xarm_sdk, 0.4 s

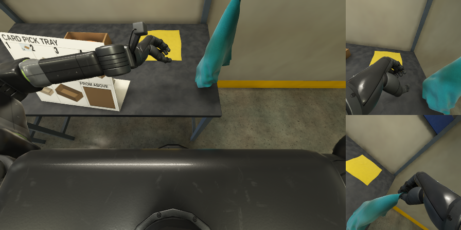R 468 -169 408, 25 -7 -97, 97 7 24, 0, tips 13 43 124, 22 50 126, 3 49 126, -13 47 122, -28 49 109. L 459 20 221, 19 -74 -64, -98 -20 -7, 30, tips 15 -24 124, 21 -69 125, 4 -69 125, -13 -70 121, -28 -72 109. Base. Head 0 66. Camera 60 -1 574, 39 0 -92, 0 -100 0
right.set_servo_cartesian([467.7, -169.2, 407.6, 165.9, 4.7, 93.1])
right.set_gripper_position(0)
right.move_thumb(12.8, 43.1, 123.8)
right.move_index(22.4, 50.1, 125.6)
right.move_middle(3.0, 48.8, 126.4)
right.move_ring(-12.8, 46.5, 121.6)
right.move_little(-27.8, 48.7, 108.7)
left.set_servo_cartesian([459.3, 19.7, 221.2, -174.2, -49.8, -82.9])
left.set_gripper_position(266)
left.move_thumb(14.9, -24.2, 124.1)
left.move_index(20.9, -69.4, 125.0)
left.move_middle(4.1, -69.1, 125.0)
left.move_ring(-12.6, -69.8, 121.5)
left.move_little(-27.9, -72.3, 109.0)
base.move(0.0, 0.0, 0.0)
head.move(0.0, 66.0)

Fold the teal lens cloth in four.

right.set_servo_cartesian([481.9, -160.0, 409.1, 166.4, 4.6, 79.9])
right.move_thumb(16.3, 59.7, 117.0)
right.move_index(19.9, 36.4, 119.6)
right.move_middle(4.2, 40.8, 122.2)
right.move_ring(-12.8, 47.2, 121.6)
right.move_little(-27.9, 49.2, 109.2)
left.set_servo_cartesian([459.4, 20.4, 221.4, -174.1, -49.9, -82.9])
left.set_gripper_position(270)
left.move_thumb(15.0, -23.9, 124.1)
left.move_index(20.9, -69.6, 125.0)
left.move_middle(4.1, -68.8, 124.6)
left.move_ring(-12.6, -70.2, 121.5)
left.move_little(-27.8, -72.1, 109.0)
base.move(0.0, -0.2, 0.0)
